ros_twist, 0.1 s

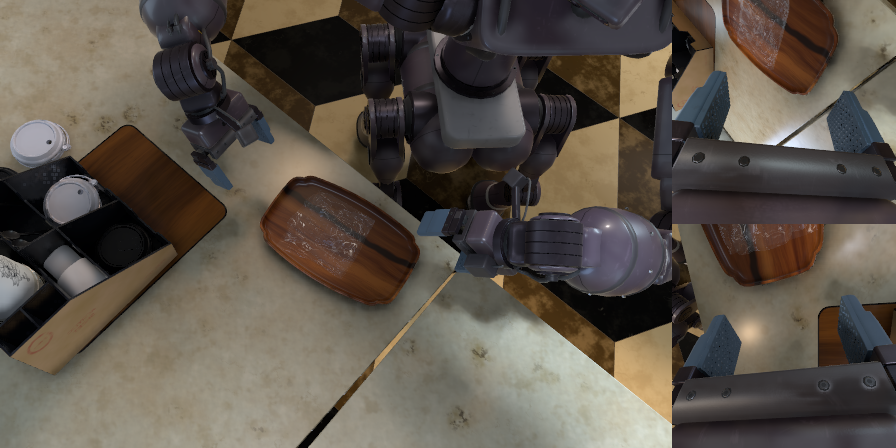R 425 -521 895, 32 38 -87, 77 -64 0, 94. L 589 -212 908, -32 -59 -74, 35 65 -67, 94. Camera 901 -450 1760, -38 8 -92, 6 100 6

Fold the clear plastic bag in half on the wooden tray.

finished: true
